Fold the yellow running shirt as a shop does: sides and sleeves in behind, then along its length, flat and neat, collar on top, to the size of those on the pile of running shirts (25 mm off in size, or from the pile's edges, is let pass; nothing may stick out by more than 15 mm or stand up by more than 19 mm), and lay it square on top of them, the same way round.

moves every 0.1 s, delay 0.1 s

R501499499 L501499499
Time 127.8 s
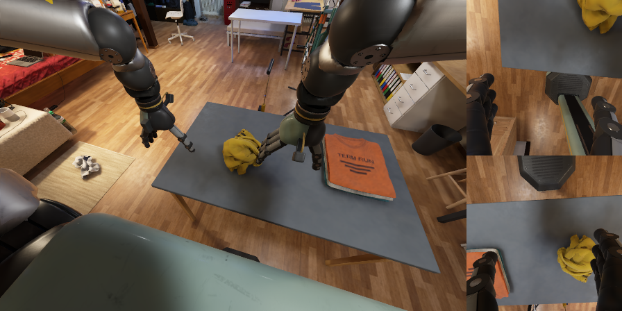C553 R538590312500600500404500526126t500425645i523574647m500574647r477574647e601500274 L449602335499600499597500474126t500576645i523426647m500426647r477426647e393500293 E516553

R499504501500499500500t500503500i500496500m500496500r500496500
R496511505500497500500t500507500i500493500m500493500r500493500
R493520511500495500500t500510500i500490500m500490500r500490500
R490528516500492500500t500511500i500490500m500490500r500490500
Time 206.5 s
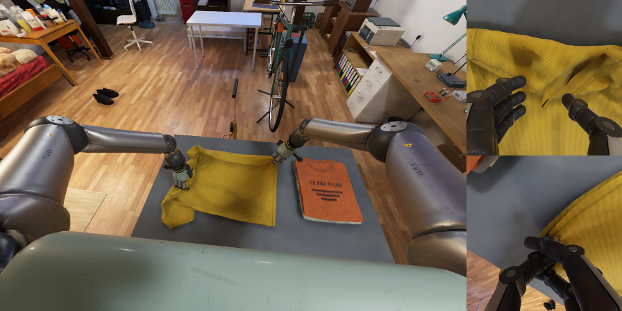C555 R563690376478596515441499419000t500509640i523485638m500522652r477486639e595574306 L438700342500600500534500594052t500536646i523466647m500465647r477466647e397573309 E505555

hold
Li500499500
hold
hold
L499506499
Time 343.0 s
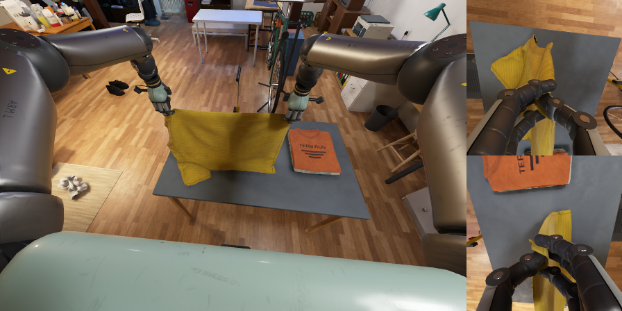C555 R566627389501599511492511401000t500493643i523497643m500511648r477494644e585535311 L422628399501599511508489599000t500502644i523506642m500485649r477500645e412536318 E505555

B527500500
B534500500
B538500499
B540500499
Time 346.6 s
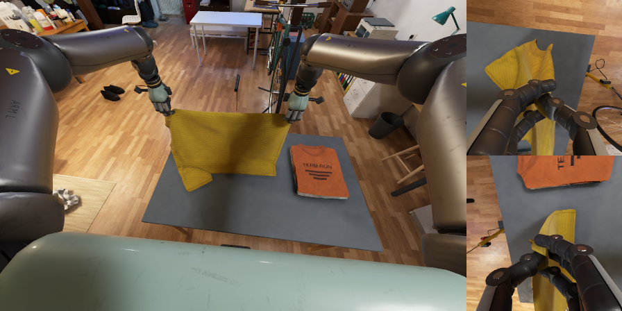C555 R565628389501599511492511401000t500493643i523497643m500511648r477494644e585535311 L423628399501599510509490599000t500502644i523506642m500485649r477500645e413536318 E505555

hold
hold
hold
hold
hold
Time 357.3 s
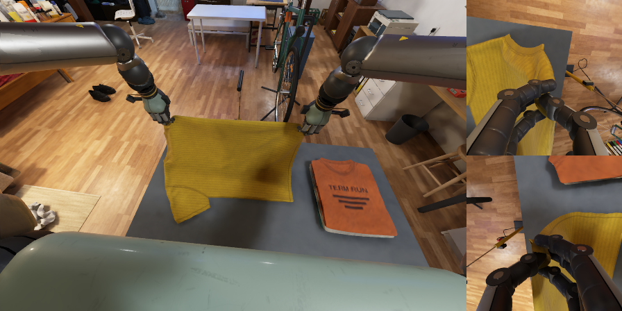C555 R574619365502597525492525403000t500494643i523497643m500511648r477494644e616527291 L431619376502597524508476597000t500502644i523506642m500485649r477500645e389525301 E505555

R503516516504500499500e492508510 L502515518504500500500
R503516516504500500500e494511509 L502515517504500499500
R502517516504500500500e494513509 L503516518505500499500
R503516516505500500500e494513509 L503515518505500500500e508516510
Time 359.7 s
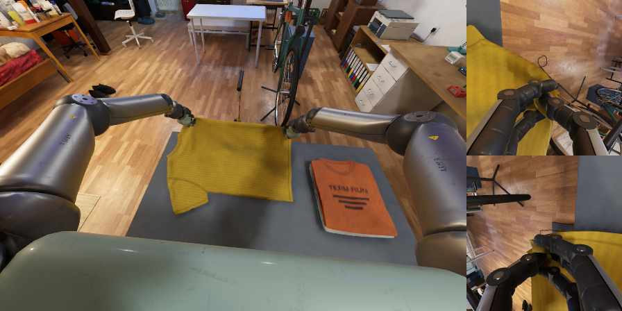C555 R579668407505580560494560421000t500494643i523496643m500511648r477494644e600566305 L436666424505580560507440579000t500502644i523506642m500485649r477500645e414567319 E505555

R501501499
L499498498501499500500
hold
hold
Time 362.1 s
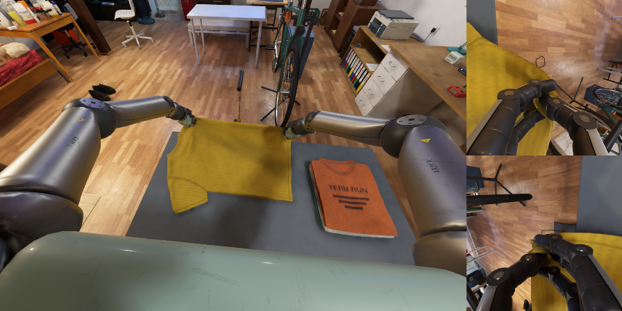C555 R579670408505579561494561421000t500494643i523496643m500511648r477493644e598569306 L436667426505579561507438579000t500502644i523506642m500485649r477500645e415568319 E505555

R500505504497500501500t500475502i500532504m500517499r500530503
R500506503497500501500t500472503i500529503m500520500r500534502
R500504503498500500500i500521501m500516500r500525501
R500502501t500489500m500508500
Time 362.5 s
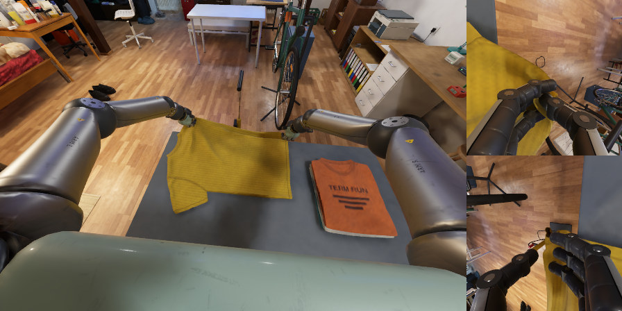C555 R579673411504582557493557418027t500478645i523521647m500523647r477517647e593571308 L436667426505579561507439579000t500502644i523506642m500485649r477500645e415568319 E505555

Ri500504500r500505500
hold
hold
hold
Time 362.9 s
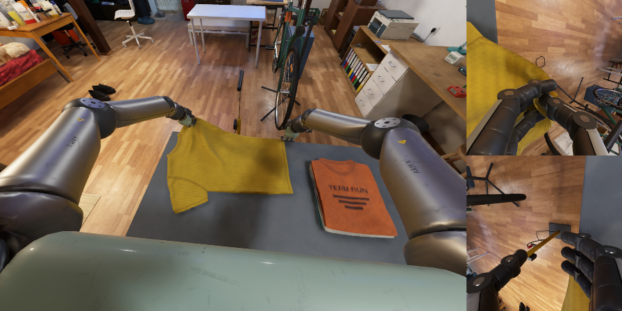C555 R579674411505583556493556418046t500468645i523531647m500531647r477531647e591572308 L436667426505579561507438579000t500501644i523506642m500485649r477500645e415568319 E505555

hold
hold
R499499498
hold
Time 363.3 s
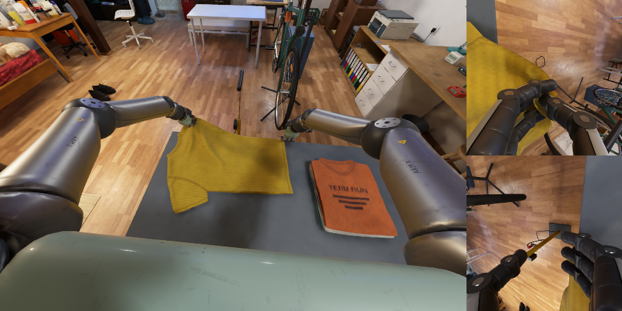C555 R579674411505582556493557418046t500467645i523531647m500531647r477531647e591572308 L436667426505579561506438579000t500501644i523506642m500485649r477500645e415568319 E505555

hold
hold
hold
hold
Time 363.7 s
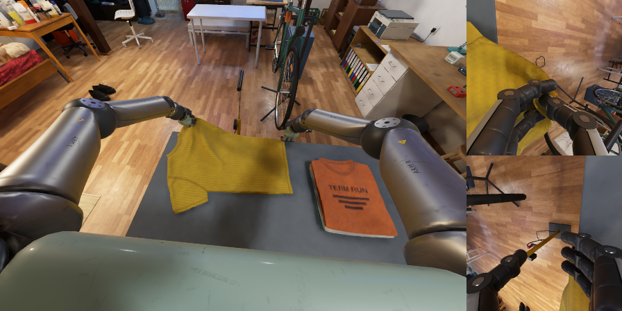C555 R579674411505582556493557418046t500467645i523531647m500531647r477531647e591572308 L436667426505579561507438579000t500501644i523506642m500485649r477500645e415568319 E505555

hold
hold
hold
hold
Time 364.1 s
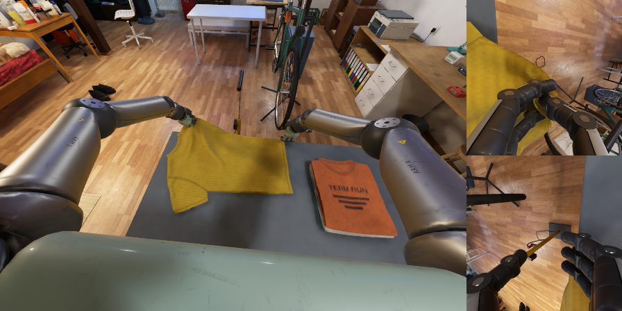C555 R579674411505582556493557418046t500467645i523531647m500531647r477531647e591573308 L436667426505579561507438579000t500501644i523506642m500485649r477500645e415568319 E505555

hold
R501490496497500500500
R501481494494500501500
R501478494494500501500
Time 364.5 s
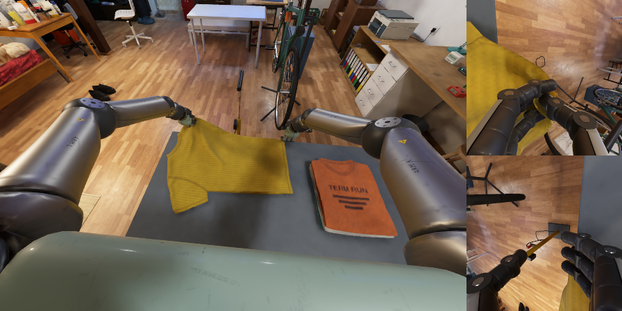C555 R579672410504584554493554416046t500467645i523531647m500531647r477531647e592569308 L436667426505579561507439579000t500501644i523506642m500485649r477500645e415568319 E505555

R501480493494500500500
R502480493494501500500
R501480493494500501500
R501488495496500501500
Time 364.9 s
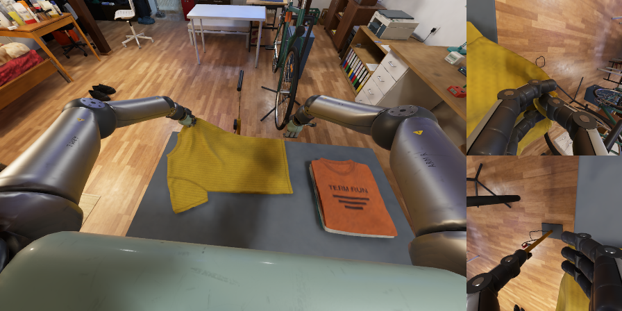C555 R580664408504588547493547412046t500467645i523531647m500531647r477531647e593564309 L436667426505579561507438579000t500501644i523506642m500485649r477500645e415568319 E505555

R500495497
hold
hold
R493497492499500500500t500501501i500497500m500498500r500498500
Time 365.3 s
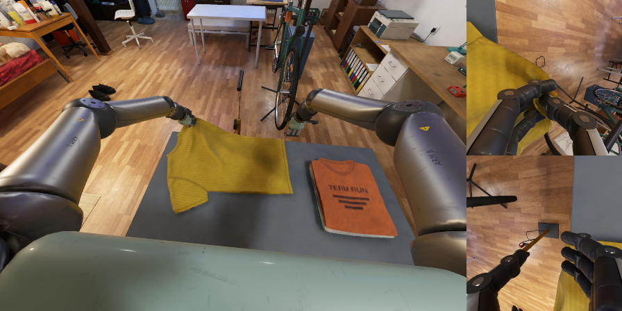C555 R580661407503590544492544411046t500467645i523531647m500531647r477531647e593562309 L436667426505579561507438579000t500501644i523506642m500485649r477500645e415568319 E505555

R485495484497500500500t500501500i500498500r500499500
R476492477496500500500t500508499i500495499m500495499r500495499
R469491471495500500500t500503500i500499500m500498500r500498500
R467490468494500500500t500506499i500496499m500496499r500496499
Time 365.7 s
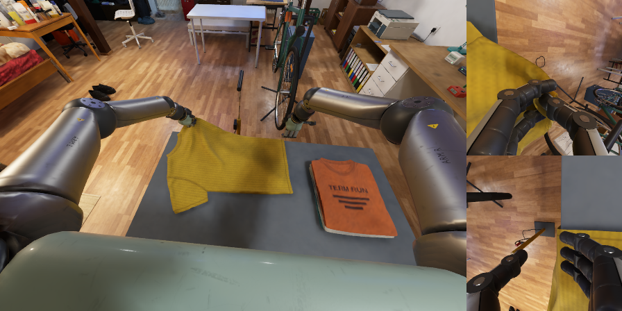C555 R573660401503591540492541409043t500469645i523529647m500529647r477529647e595559309 L436667426505579561507438579000t500501644i523506642m500485649r477500645e415568319 E505555

R465490467493500501500t500499500i500501500m500501500r500500501
R465491468494500501500m500501500
R465494468494500501500i500501500m500501500r500501500e489493505 Le505504501
R465496470494500500500
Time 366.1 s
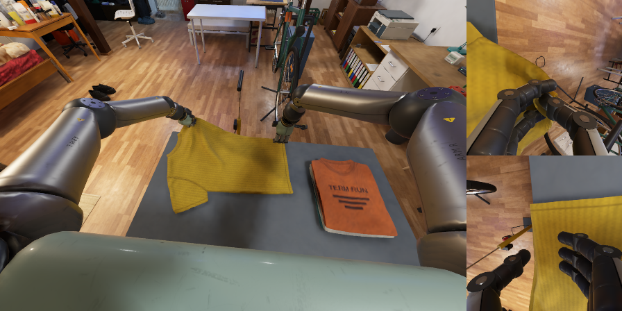C555 R558656388503595533492533406038t500472644i523527646m500528646r477528647e595554309 L436667426505579561506438579000t500501644i523506642m500485649r477500645e415568319 E505555

R464497470494500500500
R463500470493500501500
R464502470493500501500
R463503471494500500500
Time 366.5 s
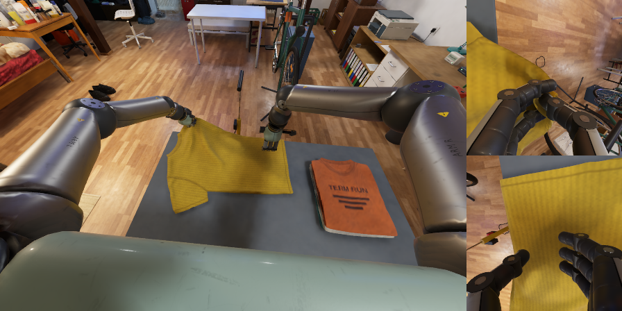C555 R540655373502597523492523403039t500471644i523528646m500528646r477528646e588553312 L436667426505579561506438579000t500501644i523506642m500485649r477500645e415569319 E505555

R463503471494500500500
R463503472494500501500
R463504471494500501500
R463504471494500501500
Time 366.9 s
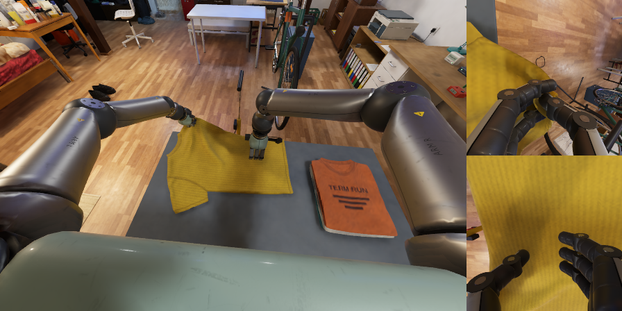C555 R524657360501599514492514401039t500471644i523528646m500528646r477528646e578556314 L437667426505579561506439579000t500501644i523506642m500485649r477500645e416569319 E505555

R463503471494500501500
R463504471494500500500e470505503
R463506472494500500500
R464508472495500501500
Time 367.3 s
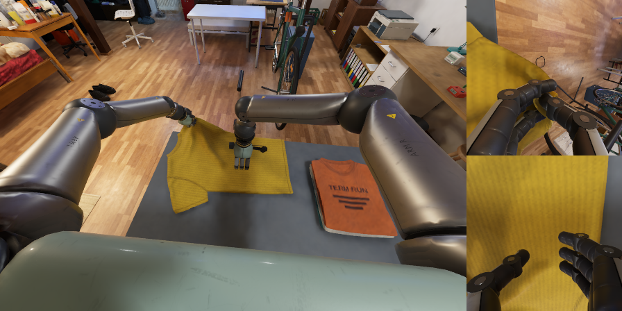C555 R509659349501600506491506401039t500471644i523528646m500528646r477528646e569558315 L436667426505579561506438579000t500501644i523506642m500485649r477500645e416569319 E505555

R466512472496500501500
R470519473
R473524475
R479522480
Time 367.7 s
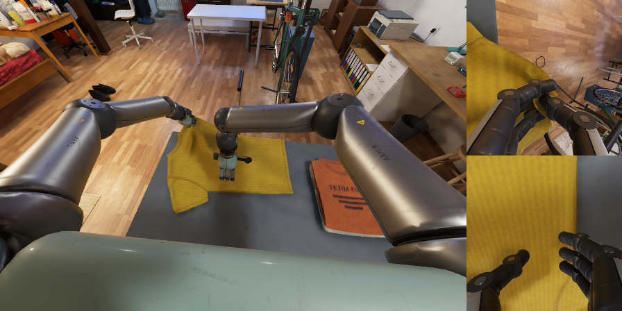C555 R494665337500600500491500400039t500471644i523528646m500528646r477528646e558563315 L437667426505579561506438579000t500501644i523506642m500485649r477500645e416569319 E505555

R485516487
R493508493
R499502497
hold
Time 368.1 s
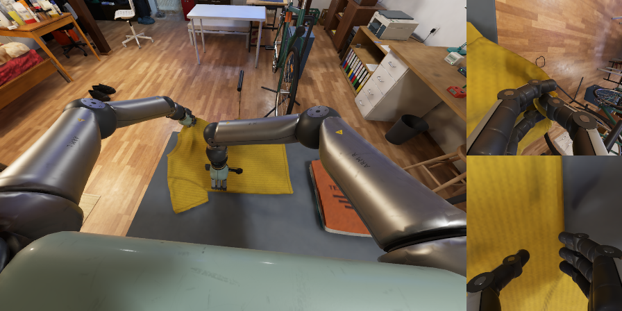C555 R487673331500600500491500400039t500471644i523528646m500528646r477528646e551569314 L437667426505579561506438579000t500501644i523506642m500485649r477500645e416569319 E505555

hold
hold
R501499499
R502499499
hold
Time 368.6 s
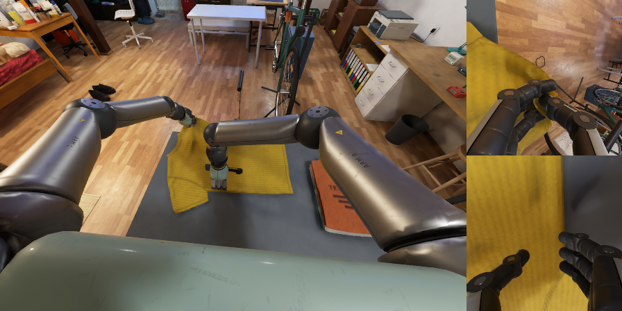C555 R487673331500600500491500400039t500471644i523528646m500528646r477528646e551569314 L437667426505579561506438579000t500501644i523506642m500485649r477500645e416569319 E505555

hold
hold
R501506500
R501512501
R501514500
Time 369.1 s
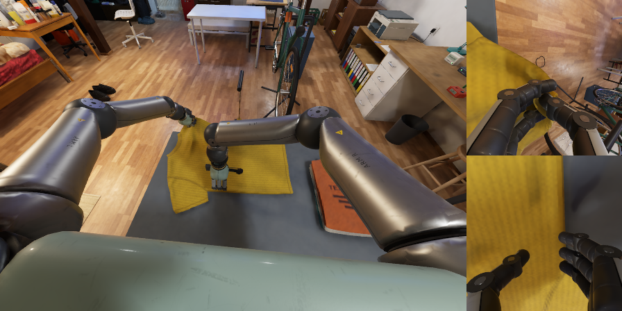C555 R487674332500600500491500400039t500471644i523528646m500528646r477528646e551570314 L437667426505579561506438579000t500501644i523506642m500485649r477500645e416569319 E505555

R500513500
R501513499
R501512499
R501507499
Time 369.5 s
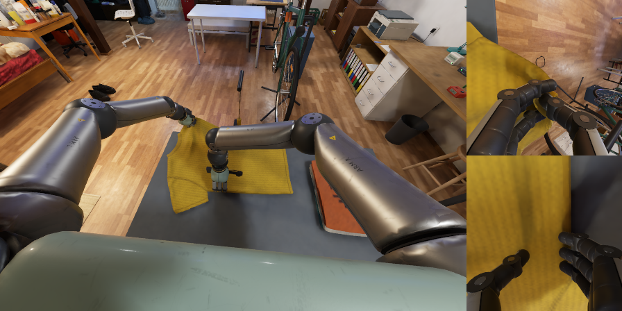C555 R487680332500600500491500400039t500471644i523528646m500528646r477528646e549574313 L437667426505579561506439579000t500501644i523506642m500485649r477500645e416569319 E505555

hold
Rt500500501i500501501
Rm500501501r500501501
Ri500500501m500500501r500500501
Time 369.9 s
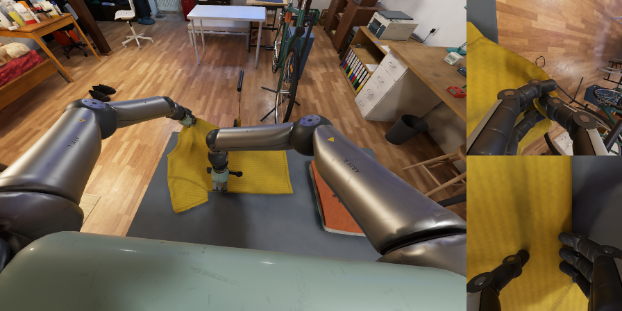C555 R487681333500600500491500400039t500471644i523528646m500528646r477528646e549574313 L437667426505579561506438579000t500501644i523506642m500485649r477500645e416569320 E505555

Rt500503500i500496500m500496500r500496500
Rt500505500i500495500
R501505499m500495500r500495500
Ri500495500m500496500r500496500
Rt500505500m500496500r500496500
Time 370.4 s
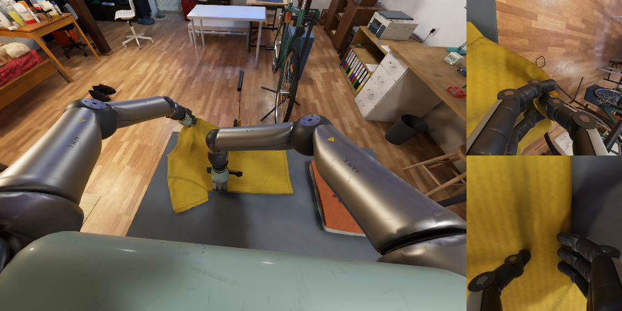C555 R487681333500600500491500400034t500473645i523525646m500525646r477525646e549574313 L437667426505579561506438579000t500501644i523506642m500485649r477500645e416569320 E505555

Ri500496500m500496500r500496500
Rt500504500i500496500
Rt500504501i500496501m500496501r500496501
Rt500504501i500496501
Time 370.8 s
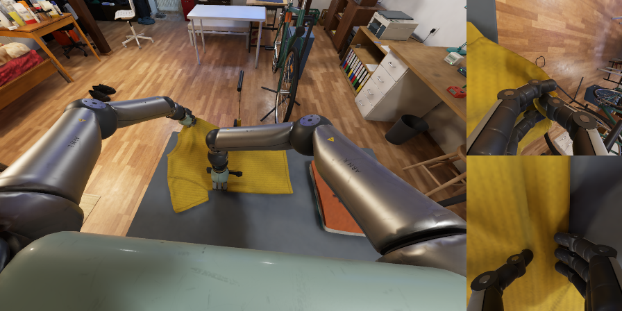C555 R487681333500600501491501400027t500476645i523521646m500521646r477521646e549574313 L437667426505579561506438579000t500501644i523506642m500485649r477500645e416569320 E505555

Rt500505500i500496500m500496500r500496500
Rt500506500i500495500m500495500r500495500
Rt500506500i500495500m500495500r500495500
Rt500501499r500496500
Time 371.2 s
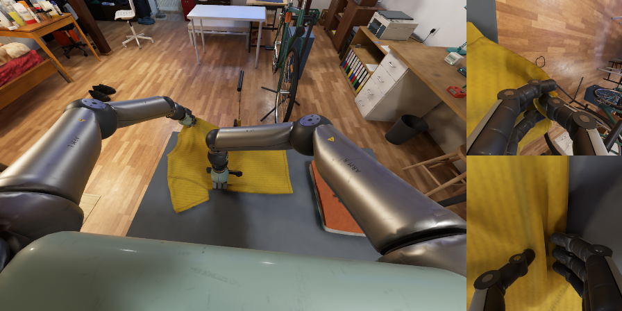C555 R487681333500600501491501400021t500479645i523517646m500517646r477517646e549574313 L437667426505579561506438579000t500501644i523506642m500485649r477500645e416569320 E505555

Ri500496500m500496500r500496500
Rt500498500i500495500m500496500r500496500
Rt500499500m500496500r500496500
Ri500496501m500496501r500496501
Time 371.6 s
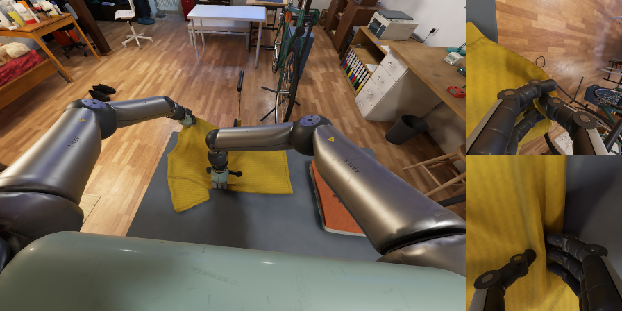C555 R487681333500600501491501400015t500479645i523512646m500512646r477512646e549574313 L437667426505579561506438579000t500501644i523506642m500485649r477500645e416569320 E505555

Ri500496501m500496501r500496501
Ri500496500m500496500r500496500
Rt500499500i500495500m500495500r500495500
Ri500495500m500495500r500495500
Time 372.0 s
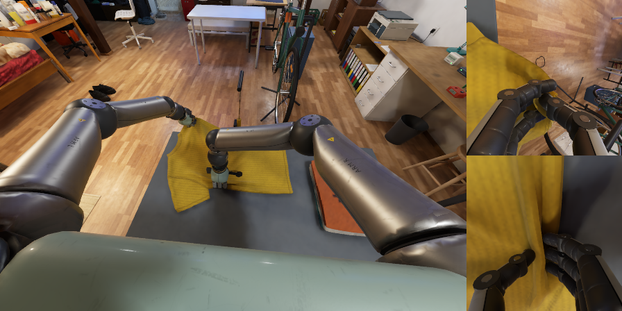C555 R487681333500600501491501400011t500479645i523507646m500508646r477507646e549574313 L437667426505579561506438579000t500501644i523506642m500485649r477500645e416569320 E505555

hold
Ri500496500m500496500r500496500
Rt500501500i500501500m500501500r500501500
Rt500507498i500498499m500497499r500498499
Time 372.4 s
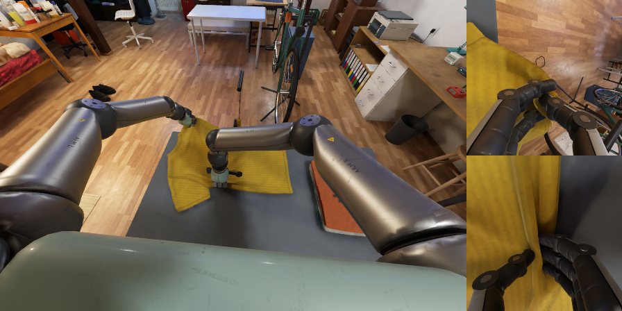C555 R487681333500600501491501400007t500478644i523502646m500503646r477502646e549574313 L437667426505579561506438579000t500501644i523506642m500485649r477500645e416569320 E505555

Rt500514495i500495497m500494497r500495497
Rt500516494i500493497m500492497r500493497
hold
hold
R502502498t500512496 L501494499
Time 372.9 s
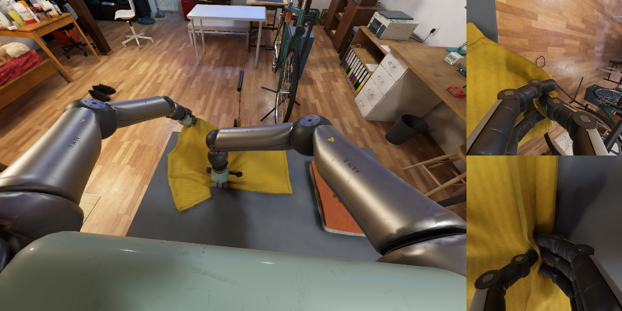C555 R487681333500600501491501400001t500483643i523498644m500502645r477497644e549574313 L437667426505579561506438579000t500501644i523506642m500485649r477500645e416569320 E505555

R501500499r500498499 L503489499
R501498499i500498499 L505483499
R501495499t500512495i500497499m500492497r500498499 L506479499
R501493500t500512495r500497499 L506476499
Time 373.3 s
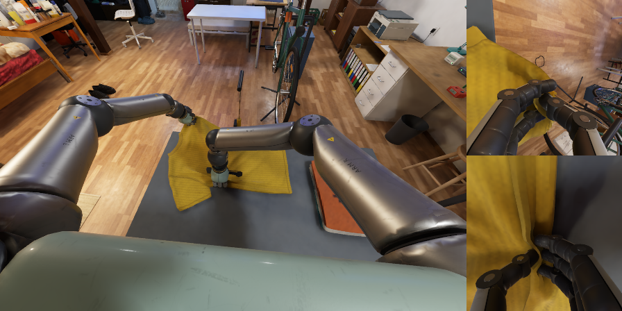C555 R487681333500600500491500400001t500484643i523497643m500503646r477496643e549574312 L438664426505579561507438579000t500501644i523506642m500485649r477500645e415566319 E505555

R501492500m500490496 L507477498
R500493500 L507478499
R500493500 L506478499
R500493501i500498500 L506478499
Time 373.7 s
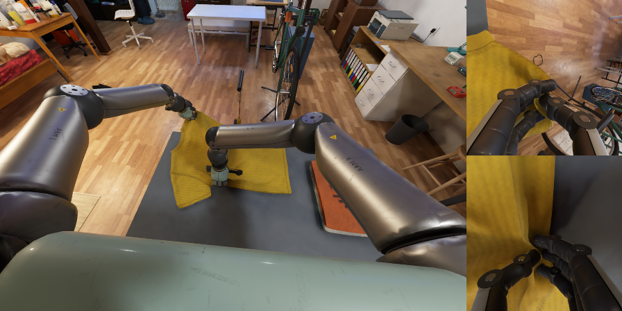C555 R487678333500600500491500400000t500486643i523495643m500504647r477494643e549572313 L441653426505579561506438578000t500501644i523506642m500485649r477500645e412559319 E505555

R501494502r500499500 L507477499
R501495503e498500500 L508478499e504487502
R501495503t500511496i500497499e496495501 L508478499
R500495503m500488496r500499500e495493501 L508478499
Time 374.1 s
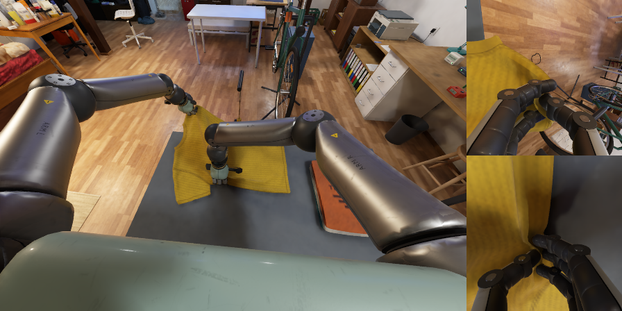C555 R487676334500600500491500400000t500486643i523495644m500504647r477494643e549571313 L443645426505579562506438578000t500501644i523506642m500485649r477500645e412554319 E505555

R500495503e496497500 L507478499
R501496503t500511495m500487495r500498500 L507478499
R501496503t500512495i500498499 L508478499
R501496503 L507482499
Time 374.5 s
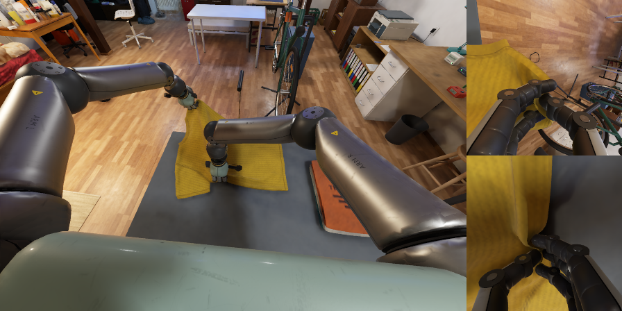C555 R487674336500600500491500400000t500487643i523493643m500504648r477493643e548569313 L446634427505579561506438578000t500501644i523506642m500485649r477500645e412547319 E505555

L505487499
R500498500 L502493498
R500499499
hold
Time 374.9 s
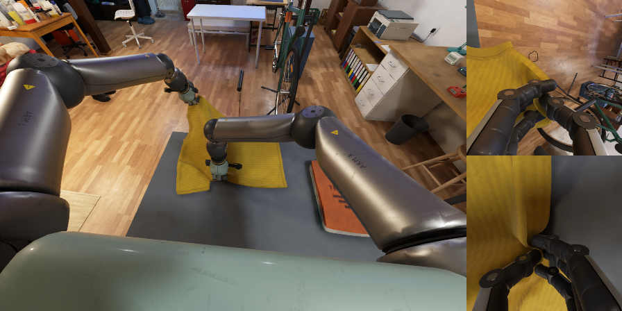C555 R486673337500600500491500400000t500487643i523493643m500505648r477492643e548569314 L448630427505579561506439579000t500501644i523506642m500485649r477500645e412545319 E505555

hold
hold
hold
L502498499
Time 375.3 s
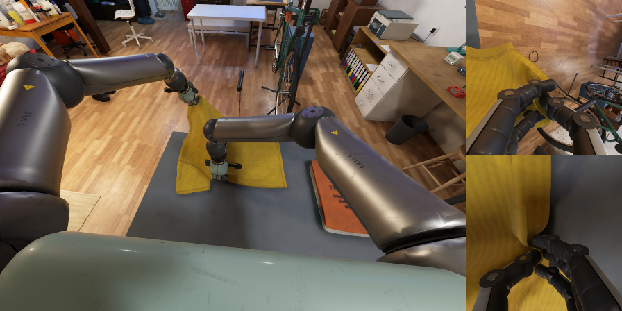C555 R486673337500600500491500400000t500487643i523493643m500505648r477492643e548569313 L448630427505579561506438579000t500501644i523506642m500485649r477500645e412545319 E505555

hold
hold
hold
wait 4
L500503499
